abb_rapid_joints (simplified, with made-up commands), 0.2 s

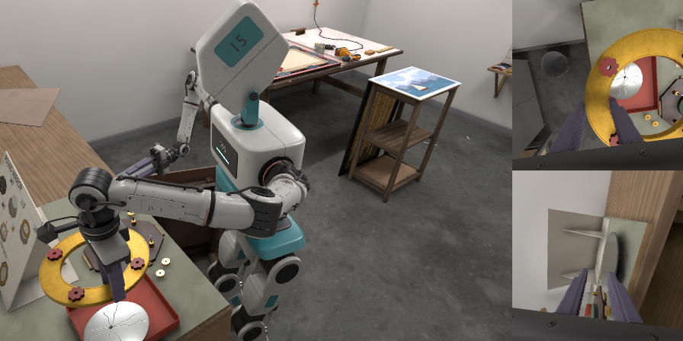R joints 43 96 -110 115 -107 -56 78, 387 -372 77, 92 38 -10, -9 -4 -99, 36. L joints 124 42 -112 65 112 -102 35, 535 345 310, 0 0 -100, 25 -97 0, 43. Torso joints 381. Base. Camera 533 903 969, -41 -72 -56, -89 45 7
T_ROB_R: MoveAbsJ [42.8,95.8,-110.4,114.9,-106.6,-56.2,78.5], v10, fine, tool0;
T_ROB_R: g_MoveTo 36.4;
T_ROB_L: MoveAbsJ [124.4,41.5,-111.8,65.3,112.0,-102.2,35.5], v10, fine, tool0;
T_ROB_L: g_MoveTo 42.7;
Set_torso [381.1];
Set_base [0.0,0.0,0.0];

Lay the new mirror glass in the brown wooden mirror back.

T_ROB_R: MoveAbsJ [42.8,95.3,-110.4,114.6,-106.4,-56.3,78.3], v20, fine, tool0;
T_ROB_L: MoveAbsJ [124.4,41.7,-111.7,65.3,112.2,-102.2,35.4], v10, fine, tool0;
T_ROB_L: g_MoveTo 32.8;
Set_base [-0.1,0.0,0.0];
